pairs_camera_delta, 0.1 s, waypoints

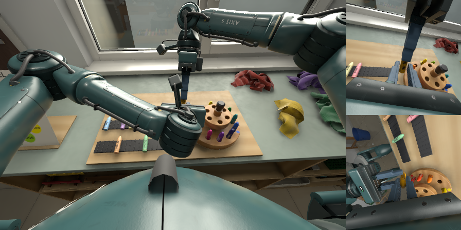R 36 -65 422, -7 95 32, 9 -31 95, 14. L 33 -31 423, 10 -32 94, 99 8 -7, 21. Base. Head -3 49. Camera 466, 0 -66 -75

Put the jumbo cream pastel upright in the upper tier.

R: position x=+2 y=-5 z=+4 rotation rx=+0.3 ry=+0.2 rz=+0.0 grip=-5 | L: position x=-5 y=+4 z=-10 rotation rx=+0.1 ry=+0.1 rz=+0.0 | base forward=+0 left=+0 turn_left=+0.0 | head pan=-0.4 tilt=+0.0
